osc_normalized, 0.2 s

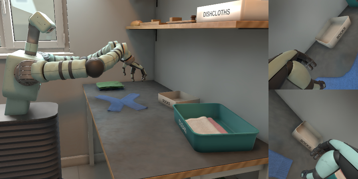R 671 -102 986, 0 0 -100, 100 0 0, 40, tips 13 13 105, 18 66 105, 4 66 105. L 671 109 986, 0 0 -100, -100 0 0, 40, tips 13 -13 104, 18 -66 105, 3 -66 105. Base. Camera 271 -1450 1272, 26 94 -24, 96 -27 0

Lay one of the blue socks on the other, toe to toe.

[0.006, 0.004, -0.023, 0.000, 0.000, 0.000, 0.03, 0.000, 0.009, 0.000, 0.003, -0.012, 0.002, 0.000, -0.006, 0.000, 0.012, 0.014, -0.024, -0.001, 0.001, -0.014, 0.04, 0.000, -0.009, 0.000, 0.000, 0.009, 0.000, 0.000, 0.010, 0.000, 0.000, 0.000, 0.000]
